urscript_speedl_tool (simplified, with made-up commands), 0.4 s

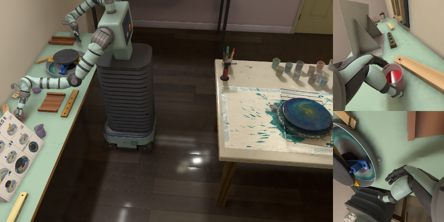R -716 1268 2111, 50 -4 -87, 4 100 -2, 37, tips 12 14 105, 18 64 105, 3 64 105. L -934 1321 1308, -40 91 -4, -18 -3 98, 71, tips 12 2 104, 18 -81 105, 4 -82 105. Base. Camera 1376, 0 71 71, 100 0 0

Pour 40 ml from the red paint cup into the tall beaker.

right: speedl(in_tool([0.000, 0.000, 0.000, 0.00, 0.00, 0.00]), a=5)
right: rq_move(137)
right: set_thumb([0.000, 0.000, 0.000])
right: set_index([0.000, 0.000, 0.000])
right: set_middle([0.000, 0.000, 0.000])
left: speedl(in_tool([0.002, 0.001, 0.014, -0.02, 0.01, -0.01]), a=5)
left: rq_move(73)
left: set_thumb([0.001, -0.015, 0.000])
left: set_index([0.000, 0.014, 0.000])
left: set_middle([0.000, 0.017, 0.000])
set_base([0.000, 0.000, 0.000])
